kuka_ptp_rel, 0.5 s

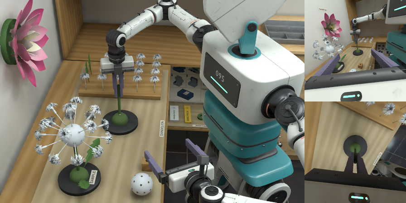R joints 57 91 -62 118 88 -85 -49, 340 -431 933, 0 0 -100, -97 24 0, 11. L joints 51 72 -66 119 156 -45 90, 360 79 1064, -1 -98 -17, -100 1 0, 128. Torso joints 391. Base. Camera 781 881 1924, -33 -73 -60, -91 41 1

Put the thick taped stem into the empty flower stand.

R: PTP_REL {A1 -1.87, A2 0.15, A3 1.75, A4 0.30, A5 -0.20, A6 0.19, A7 60.28}
R: GRIP(9.1)
